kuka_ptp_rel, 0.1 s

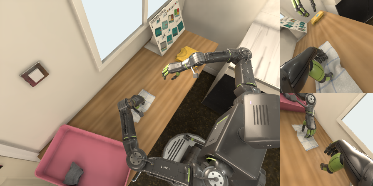R joints 93 68 -83 120 79 -51 22, 478 -196 145, 17 12 -98, 80 56 21, 38, tips 15 21 125, 21 73 126, 4 73 125, -12 73 121, -28 75 109. L joints 82 25 -87 68 116 -63 -56, 545 40 15, -2 -4 -100, 0 100 -4, 51, tips 15 -13 123, 21 -78 125, 4 -79 126, -12 -77 122, -28 -78 109. Torso joints 286. Base. Camera 275 387 980, 30 -39 -87, -80 -60 -1

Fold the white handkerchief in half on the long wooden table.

R: PTP_REL {A1 0.00, A2 0.05, A3 0.00, A4 0.02, A5 0.03, A6 0.02, A7 -0.03}
R: GRIP(37.8)
L: PTP_REL {A1 0.02, A2 -0.01, A3 -0.01, A4 0.04, A5 -0.02, A6 0.02, A7 0.05}
L: GRIP(26.2)
L: SET_thumb({thumb_x 0.6, thumb_y -7.1, thumb_z -1.5})
L: SET_index({index_x 0.0, index_y 3.4, index_z -0.5})
L: SET_middle({middle_x 0.0, middle_y 1.9, middle_z -0.2})
